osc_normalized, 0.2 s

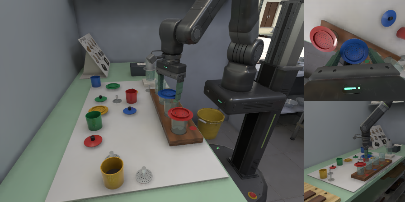R 454 140 137, 1 0 -100, 50 -87 0, 86. Base. Camera 620 716 409, -15 -87 -46, -99 16 1

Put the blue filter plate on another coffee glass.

[-0.072, -0.026, -0.035, 0.000, 0.000, 0.000, -0.38, 0.000, 0.000, 0.000]
